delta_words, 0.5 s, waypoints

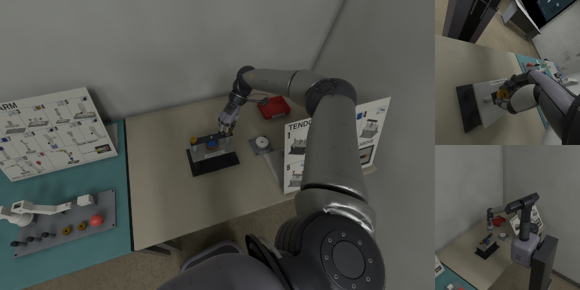R 42 575 432, 0 100 0, -65 1 -76, 17, tips 15 25 104, 20 54 105, 4 55 104, -8 34 51. Base. Head -24 57. Camera 743, 0 84 54, 100 0 0

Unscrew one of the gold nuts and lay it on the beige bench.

R left 2 near 1 tipnear 1 ccw 73 close 15t498522492i498488496m500490496r500501496 B501501500 E500499
